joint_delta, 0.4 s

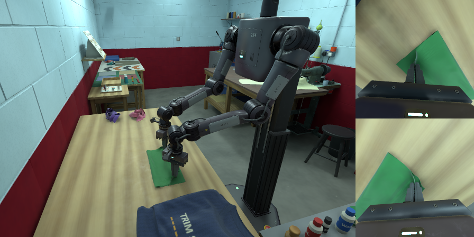R joints 21 -4 -17 57 -4 -77 66, 535 -93 834, 2 -1 -100, -70 -71 -1, 1. L joints 19 -4 -9 59 4 -77 52, 540 145 834, 2 0 -100, 71 -70 1, 2. Torso joints 910. Base. Camera 730 857 1463, -25 -87 -42, -96 28 0

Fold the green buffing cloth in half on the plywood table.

R502496509483497499496499 L501498504485498502498498 B500500500
